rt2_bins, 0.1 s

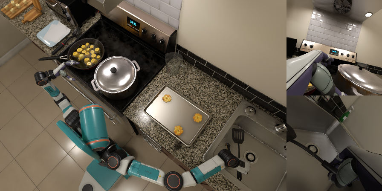R 543 -783 857, -3 -17 -98, 45 -88 14, 16, tips 15 32 121, 23 62 123, 6 64 122, -8 28 65, -17 31 57. L 320 383 1101, 50 -75 -43, -85 -34 -39, 93, tips 15 10 122, 21 -103 119, 4 -105 123, -13 -106 119, -28 -102 98. Camera 185 -439 2108, 26 32 -91, 65 -76 -8

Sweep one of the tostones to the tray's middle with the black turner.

0 130 129 138 122 125 130 253 128 128 128 128 128 128 128 128 128 128 128 128 128 128 128 128 128 128 128 128 128 0 128 128 128 128 128 128 128 128 128 128 128 128 128 128 128
